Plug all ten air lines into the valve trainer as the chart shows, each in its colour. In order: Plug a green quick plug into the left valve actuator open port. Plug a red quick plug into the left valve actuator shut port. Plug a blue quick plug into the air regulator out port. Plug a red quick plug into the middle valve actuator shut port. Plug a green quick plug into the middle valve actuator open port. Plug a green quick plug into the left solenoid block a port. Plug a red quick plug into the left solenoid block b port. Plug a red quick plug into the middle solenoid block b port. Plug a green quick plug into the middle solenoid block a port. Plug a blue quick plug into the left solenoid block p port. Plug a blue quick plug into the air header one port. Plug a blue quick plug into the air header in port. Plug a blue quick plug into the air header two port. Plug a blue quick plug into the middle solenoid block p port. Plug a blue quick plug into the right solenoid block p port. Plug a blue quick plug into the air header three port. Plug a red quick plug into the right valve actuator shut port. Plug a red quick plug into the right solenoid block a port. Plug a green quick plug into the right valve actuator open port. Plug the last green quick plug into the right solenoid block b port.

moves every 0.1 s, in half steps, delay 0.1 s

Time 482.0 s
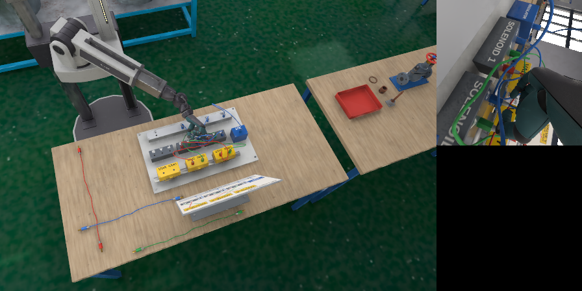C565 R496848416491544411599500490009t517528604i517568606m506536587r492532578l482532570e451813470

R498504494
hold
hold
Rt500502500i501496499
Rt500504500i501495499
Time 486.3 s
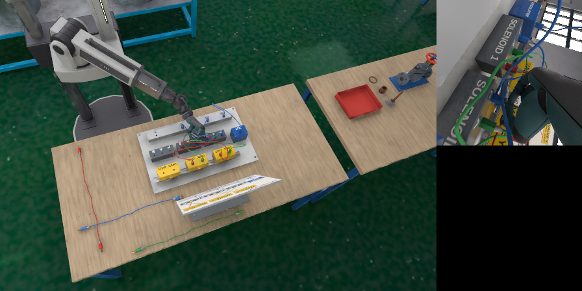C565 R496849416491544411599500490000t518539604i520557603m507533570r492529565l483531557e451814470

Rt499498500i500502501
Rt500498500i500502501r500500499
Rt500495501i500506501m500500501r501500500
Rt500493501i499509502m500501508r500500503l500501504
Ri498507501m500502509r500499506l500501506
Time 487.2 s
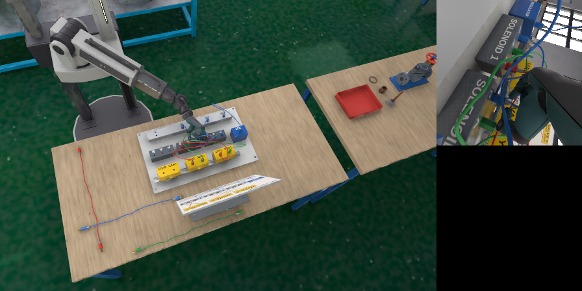C565 R496849416491544411599500490004t518531604i518565605m506536583r491531575l482531566e451814470

R499494509m500501502r500501503l500501502
R500488519m500500502l500501505
R501482527l500500504
R503474533m500500502l500500502
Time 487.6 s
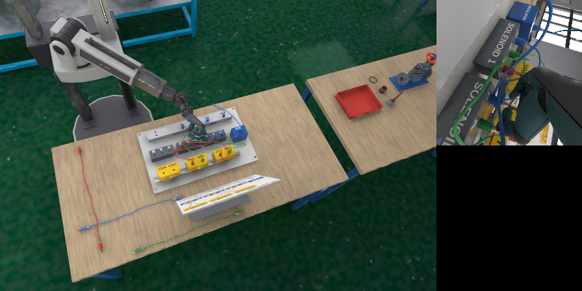C565 R496846420491544411599500490005t518531604i518565605m506536586r491532578l482532570e451812473

R502466535l500500501
R501470527
R500482513
hold
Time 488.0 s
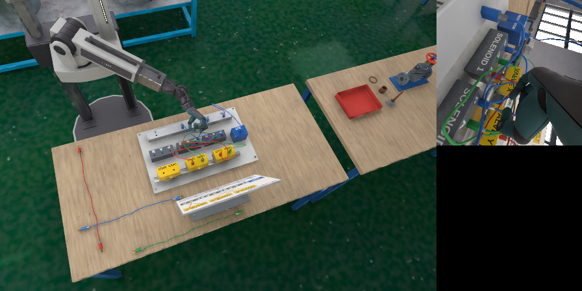C565 R497841426491544411599500490005t518531604i518565605m506536587r491532578l482532570e451807478

R499500496
hold
R500490500499500498500t500501500i500498499
R502472506499498496500t500504499i500496498m500499498r500499497l501500499
R499452515500496494500t500501500i500499500m500501500r500500499l501500500
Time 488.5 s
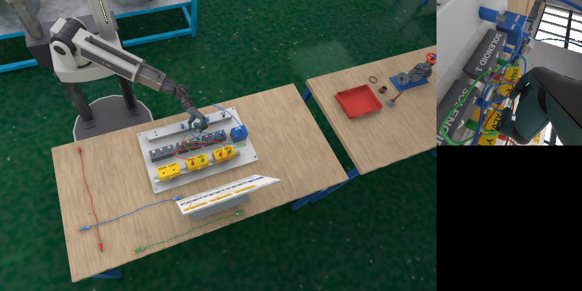C565 R497839426491544410599499490004t518531604i518564605m506536587r491532578l482532570e451805479

R491432527498496490500m500501500l500500501
R473414537498496488500m500501501
R454404544499496485500
R448402533505502479500
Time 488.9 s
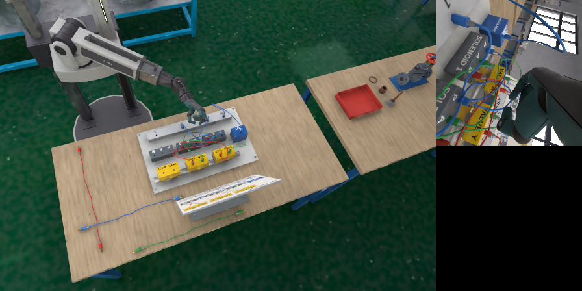C565 R494824433497543410599492493003t518532604i518563605m506537587r491532578l482532570e442793485

R455406512513514470500
R467420484519524463500
R472438463521528463500
R470454451521530465500
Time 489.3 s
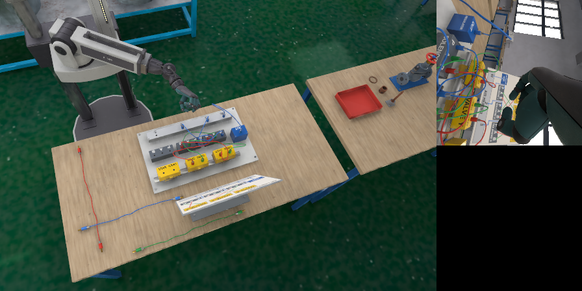C565 R486806434498553415594472480003t518532604i518563605m506537587r491532578l482532570e435780486

R463464443522534467500
R456472437521536469500
R452476432519536470500
R447480430518536468500
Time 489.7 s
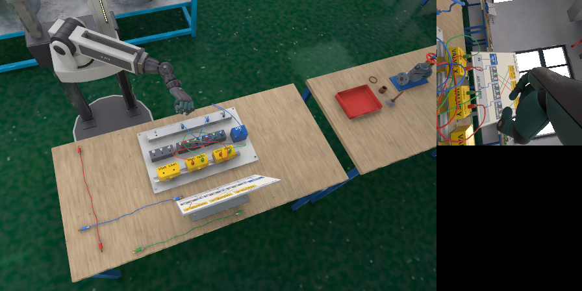C565 R478800423493566425577456454003t518532604i518563605m506537587r491532578l482532570e433774478

R442484427518536468500
R437486425517538470500
R433490426515538471500
R429492426515540471500
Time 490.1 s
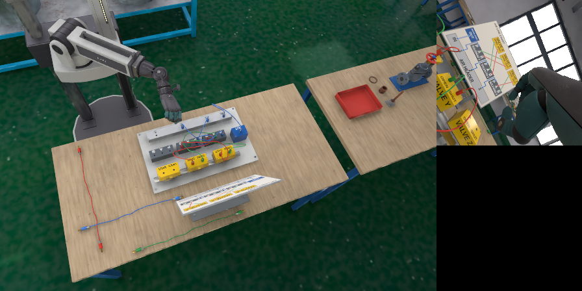C565 R465797409491577437550449430003t518532604i518563605m506537587r491532578l482532570e429770468

R422496426513540470500
R419498427513542470500
R415500431511542473500
R412502434509542473500
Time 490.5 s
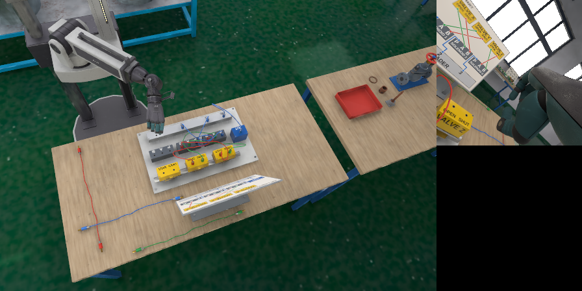C565 R449796395493585447516449416003t518532604i518563605m506537587r491532578l482532570e423767457

R409504437509542473500
R406506438509544473500
R402510442508544474500
R400512447506546475500
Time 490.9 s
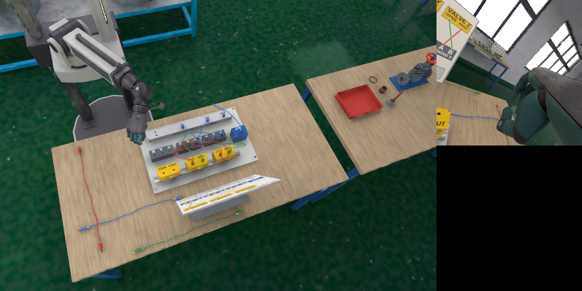C565 R430797383496589455480455413003t518532604i518563605m506537587r491532578l482532570e414766446

R398514454504546475500
R397514456504546475500
R397516461505546477500
R400516466503544480500
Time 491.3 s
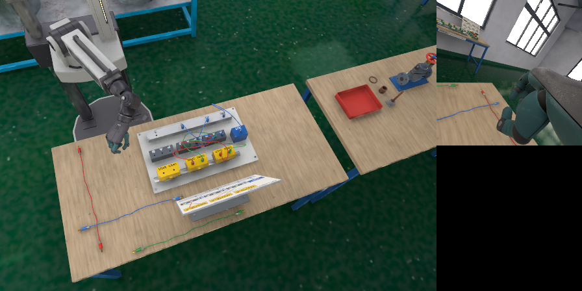C565 R409800374499591459445465424003t518532604i518563605m506537587r491532578l482532570e404765436

R410516473502540482500
R434514481502530487500
R467508491
hold
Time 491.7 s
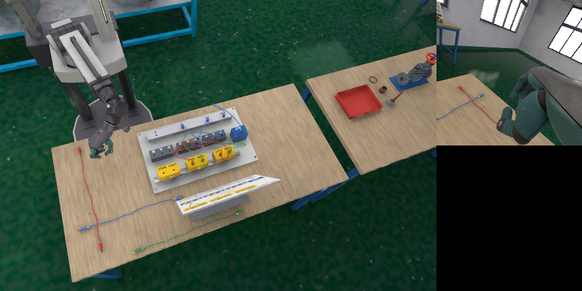C565 R393803370501592460424474440003t518532604i518563605m506537587r491532578l482532570e398766430

hold
R499500498500500500500
B502502500
B509507500
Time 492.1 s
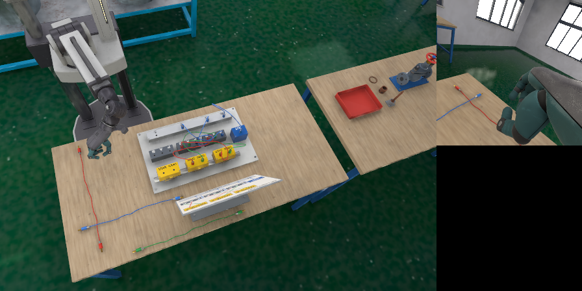C565 R393803370500592460424474440003t518532604i518563605m506537587r491532578l482532570e398766430

B518515500
B527523500
B535531500
R504502499 B542536500
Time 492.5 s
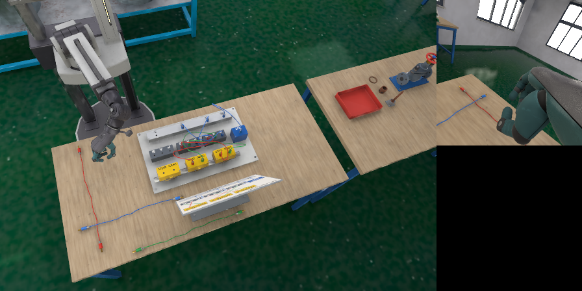C565 R402803365500592460424474440003t518532604i518563605m506537587r491532578l482532570e410766423

B547540500
B550543500
B550543499
B549542499
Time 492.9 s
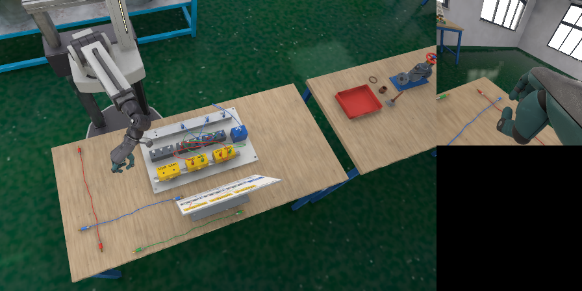C565 R426803352500592460424474440003t518532604i518563605m506537587r491532578l482532570e434766411

B546539500
B541535500
B534529500
B526522500
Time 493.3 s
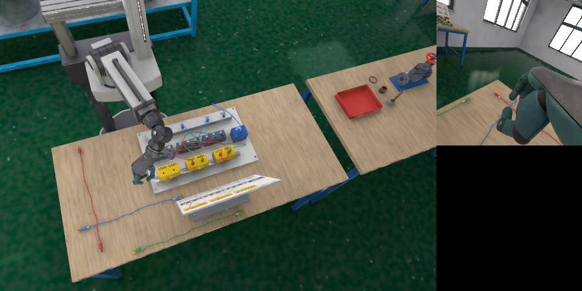C565 R447803341500592460424474440003t518532604i518563605m506537587r491532578l482532570e453766400

B517514500
R496498499
hold
hold
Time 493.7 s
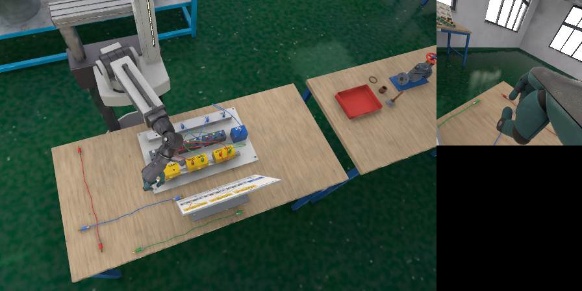C565 R454803337500592460424474440003t518532604i518563605m506537587r491532578l482532570e458766397

hold
hold
hold
hold
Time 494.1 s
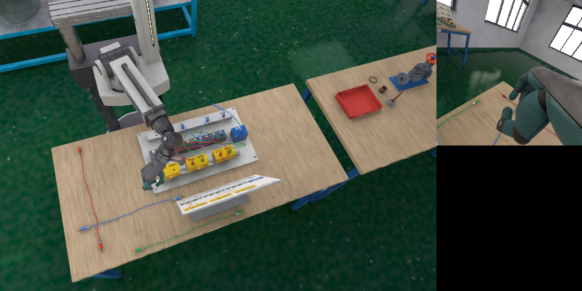C565 R453803337500592460424474440003t518532604i518563605m506537587r491532578l482532570e458766397

R463508492501516491500
R429516485501534485500
R408522482500542481500
R407524483500546481500
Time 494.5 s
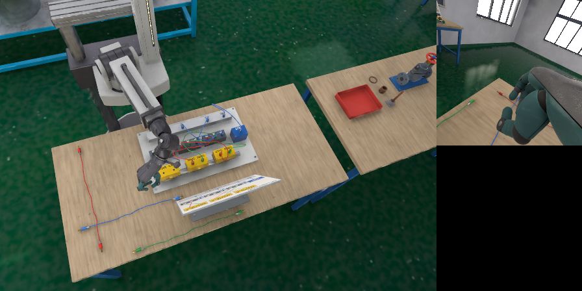C565 R444805336501592460414480453003t518532604i518563605m506537587r491532578l482532570e452767392

R408524482500548481500
R414524480500548481500
R420528472500550483500
R424530466500550483500
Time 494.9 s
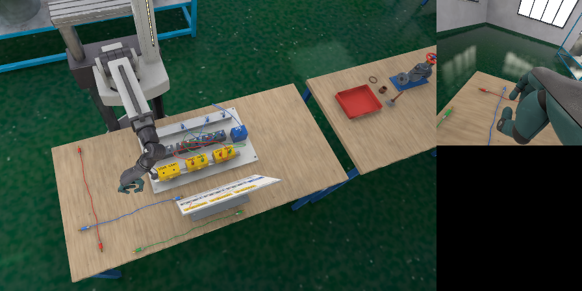C565 R425810332500591459401493484003t518532604i518563605m506537587r491532578l482532570e442768382

R429532462499550485500
R431532461500550487500
R433536460500550487500
R433538460498550490500
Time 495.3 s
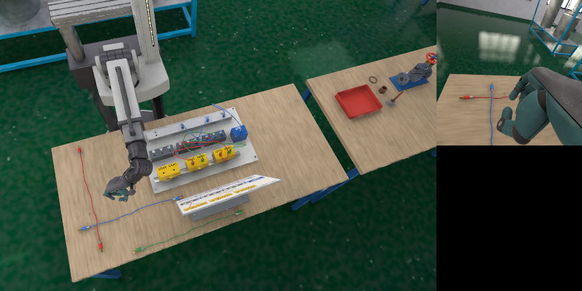C565 R410817325495591459402504521003t518532604i518563605m506537587r491532578l482532570e433772365

R433540462499550492500
R436544464501550491500
R438550463501550491500
R440556462502550493500
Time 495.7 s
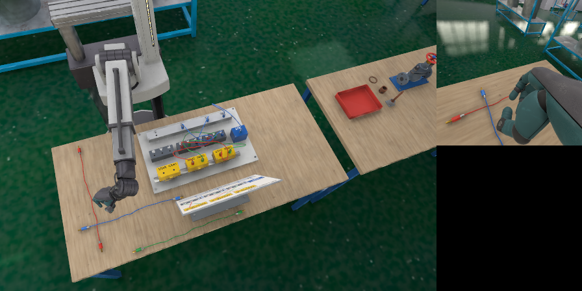C565 R396826318487591462417511554003t518532604i518563605m506537587r491532578l482532570e423778347

R440564462505550496500
R442572463508550497500
R448590468510546498500
R456600473513542500500
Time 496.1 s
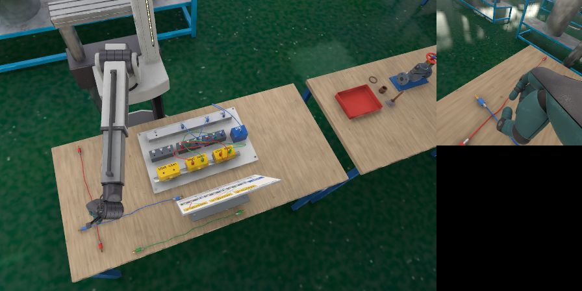C565 R383841311477593472442510581003t518532604i518563605m506537587r491532578l482532570e412791326

R469594486513530502500
R482580496511518502500
R491562505509508501500
R498546505508504499500
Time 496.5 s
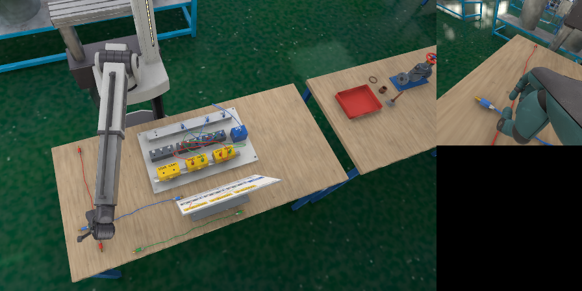C565 R377860309472595485459502591003t518532604i518563605m506537587r491532578l482532570e407808316

R499524504
hold
R500500500
hold
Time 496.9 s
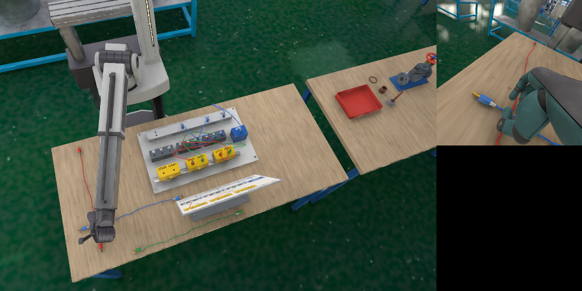C565 R377864310472595488460500592003t518532604i518563605m506537587r491532578l482532570e406811316

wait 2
R502500499
hold
R503500501
hold
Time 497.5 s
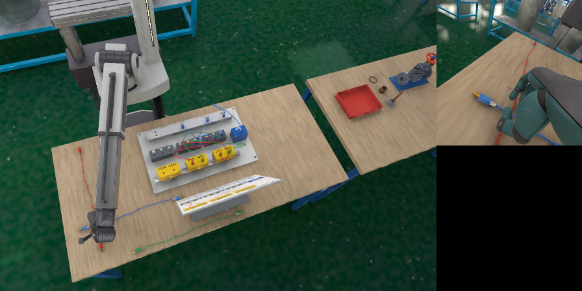C565 R377864310472595488460500592003t518532604i518563605m506537587r491532578l482532570e406811316

hold
hold
R485506493497504510500
R469512486493508517500
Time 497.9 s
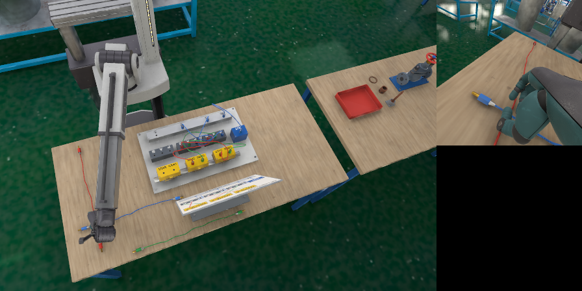C565 R376864310469594487461500592003t518532604i518563605m506537587r491532578l482532570e406811316

R469520486492508518500
R477524489493506515500
R485526493497504510500
R490524495
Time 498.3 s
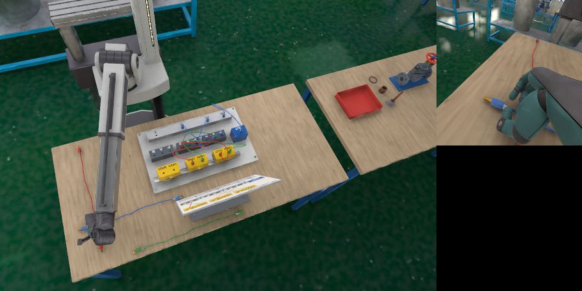C565 R370869307459590485465500594003t518532604i518563605m506537587r491532578l482532570e405818313

R495520498
R497516499
hold
R500502500
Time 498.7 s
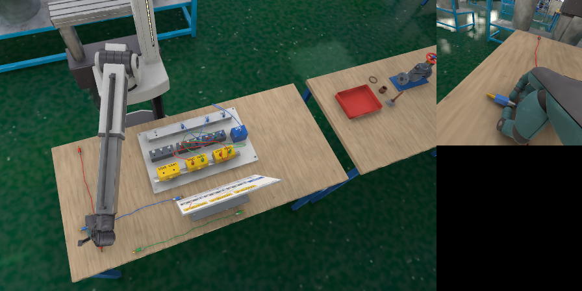C565 R370872307459590485466499594003t518532604i518563605m506537587r491532578l482532570e404821313

hold
hold
R500504500i499501500
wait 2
Rt499500500
Rt499501501i500500501
Rt499505500i500496500
hold
Ri501496499
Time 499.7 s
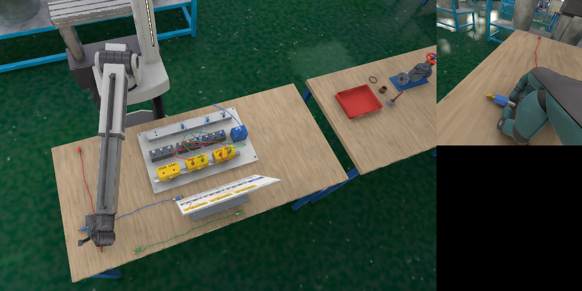C565 R370873307459590485466500594000t518535604i519560604m506537587r491532578l482532570e404821313

Ri501496499
R500504500t500497500i501496499
Rt500499499i500498499l501501500
Rt500503498i500496498m500498497r500499496l501500497
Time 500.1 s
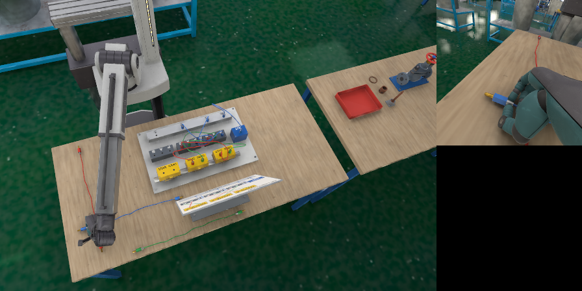C565 R370873307459590485466500594000t518535603i519557604m506537587r491532578l482532570e404821313

Rt500509497i501492495m500498496l502499496
Rm500498496r500499496
R499502498t500509496i502492495m500498496r500499496l502500496
R499496498t500509496m500498496r500499496l502500496
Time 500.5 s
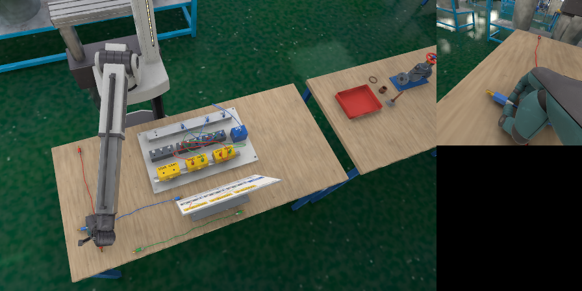C565 R370873307459590485466500594000t518537603i520555602m507534582r492531574l483531566e404821313

R500488500m500499496r500499496l501499496
R500480500i500494497m500499496r500499496l501499496
R502474499t501505497i499496498m500499496r500499496l500499496
R504468501t501504498i499497499m500499496r500499496
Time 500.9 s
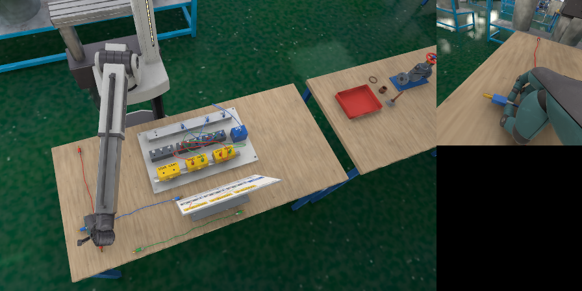C565 R370869307459590485466500594000t517538604i520556603m507533577r492529569l483530560e404818313

R505464502m500499496r500499496l500501499
R504476501m500500497
R502490499i501496498r500500497
hold
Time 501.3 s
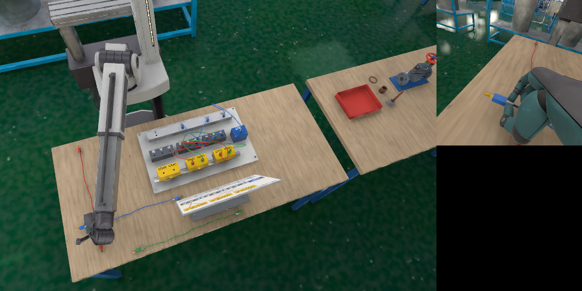C565 R371864307459590485466500594000t517538604i519556603m507532573r492528566l483531558e405813314

hold
hold
R498484501498500501500
R494464502494500500500
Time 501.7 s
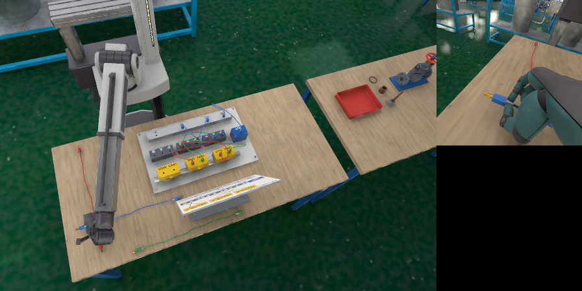C565 R370863307459590485466500594000t517537604i520556603m507532573r492529566l483531558e405812314

R488448513491502499500
R478440527492502501500
R468436541494504500500
R461438552494504500500
